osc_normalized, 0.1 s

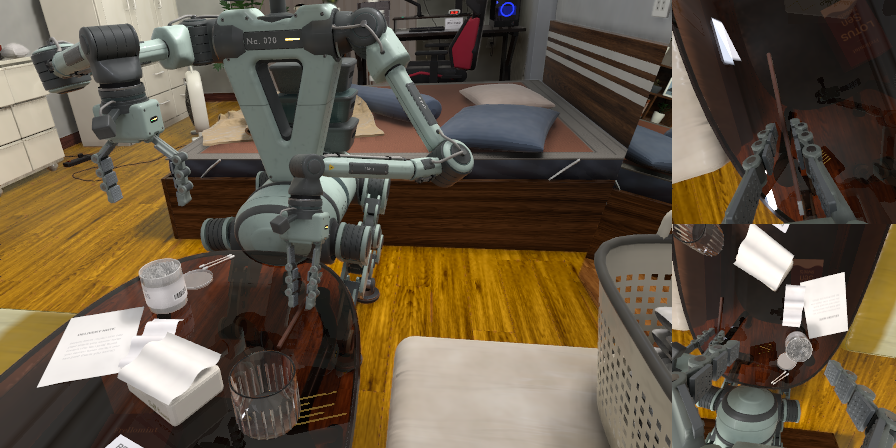R 600 -64 694, 0 0 -100, 0 -100 0, 116. L 518 151 472, 34 -2 -94, -5 -100 0, 22. Camera 1213 411 975, -87 -23 -43, -23 97 -6

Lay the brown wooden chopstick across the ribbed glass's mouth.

[0.000, 0.000, 0.000, 0.000, 0.000, 0.000, -1.00, 0.000, 0.000, 0.000, 0.000, 0.000, 0.000, 1.00]
